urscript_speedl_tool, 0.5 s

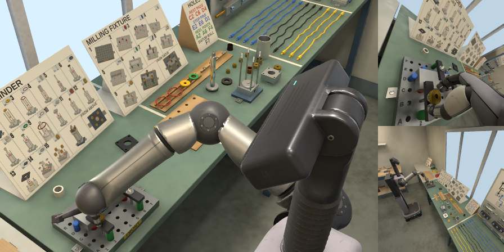R -234 882 690, 0 100 0, -15 0 99, 38, tips 12 14 104, 19 65 105, 5 65 105, -8 34 55. Base. Camera 1819, 0 65 76, 100 1 0

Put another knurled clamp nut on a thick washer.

speedl(in_tool([-0.129, 0.150, -0.039, 0.00, 0.00, -0.32]), a=5)
rq_move(129)
set_thumb([0.000, -0.003, 0.000])
set_index([0.002, 0.002, 0.000])
set_middle([0.000, 0.000, 0.000])
set_ring([0.000, 0.000, 0.000])
set_base([0.000, 0.000, 0.000])
